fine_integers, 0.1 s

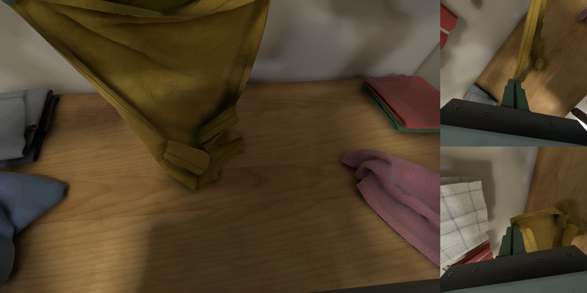R 569 -105 342, 65 33 -69, -61 -31 -73, 2. L 448 155 348, 48 -18 -86, -82 -43 -36, 3. Base. Head -5 52. Camera 221 -7 397, 61 -5 -79, -9 -100 0
56922,-10450,34190,-20412,12489,-5385,203,44795,15450,34790,-24479,16043,-7837,271,0,0,0,-881,9079

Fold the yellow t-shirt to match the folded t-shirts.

56125,-12202,36556,-19662,13377,-5544,69,45936,14921,37101,-23091,16681,-8682,89,1,3,1,-890,9078
